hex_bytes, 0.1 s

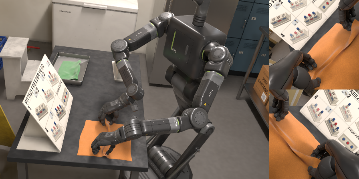R 6 1016 1198, -10 99 -2, -97 -10 -22, 23, tips 15 28 124, 21 66 126, 4 66 125, -13 67 122, -28 69 109. L 2 1017 1002, -8 100 2, 96 8 -28, 30, tips 15 -26 124, 21 -70 125, 4 -71 125, -13 -72 121, -28 -73 109. Base. Camera 1033, 8 55 83, 99 -14 0

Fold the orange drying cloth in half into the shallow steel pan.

7FF80180E83C7FA800C2B8008008008007E08008008008008007E68008007EC8007FC8008097C67F7802ABD80080080080080D80080080D800800810801800814800800800800
